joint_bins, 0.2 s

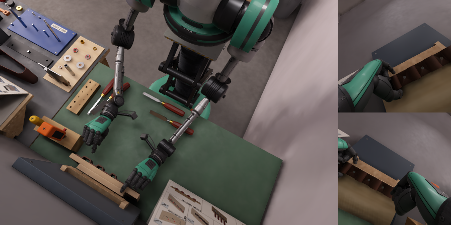R joints 30 20 -38 80 -97 -27 127, 682 -102 937, 91 17 -37, 37 0 93, 0, tips 21 44 80, 17 48 124, 6 44 74, -10 40 66, -22 39 60. L joints 35 -3 -11 56 4 28 2, 733 84 942, 95 -21 -24, -25 0 -97, 34, tips 15 -13 124, 15 -80 125, 6 -44 74, -10 -40 67, -21 -39 60. Torso joints 265. Base. Camera 653 189 1732, -30 -13 -94, -49 87 4

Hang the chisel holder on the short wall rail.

135 131 117 121 106 109 152 0 128 128 128 128 128 128 128 128 128 128 128 128 128 128 128 128 128 128 129 128 128 128 89 128 128 128 128 128 128 128 128 128 128 128 128 128 128 128 128 128 128 128
